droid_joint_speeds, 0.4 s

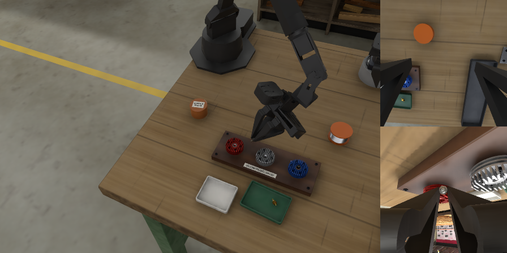R joints 57 21 108 -48 68 123, 382 -234 900, 52 -47 -72, 65 76 -2, 8. L joints 62 36 38 4 107 63, 285 11 1069, -6 -3 -100, 1 100 -3, 66. Camera 853 -95 1557, -52 -36 -78, -46 88 -10

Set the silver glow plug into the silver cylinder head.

[-0.27, -0.16, -0.14, 0.62, -0.19, -0.67, 0.91, 0.00, 0.00, 0.00, 0.00, 0.00, 0.00, 0.00]
